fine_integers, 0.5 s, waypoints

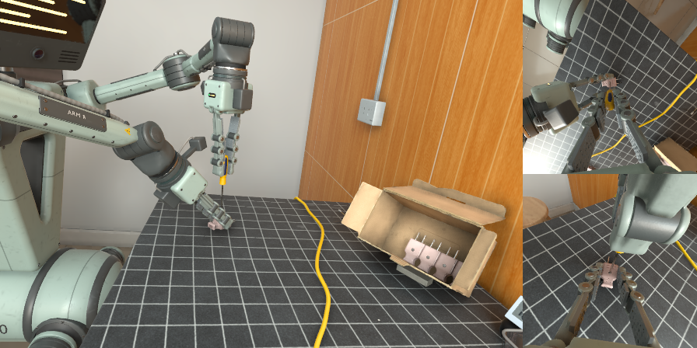R 527 -135 25, 54 46 -71, 65 -76 0, 28. L 531 -128 135, 0 0 -100, 70 71 0, 14. Camera 524 -764 314, 13 95 -29, 99 -10 10
52728,-13485,2456,-25128,-9350,-10419,2760,53063,-12778,13540,11929,29051,5,1425

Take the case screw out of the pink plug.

52760,-13478,2361,-25135,-9345,-10398,0,53114,-12769,12737,11920,29049,-45,16
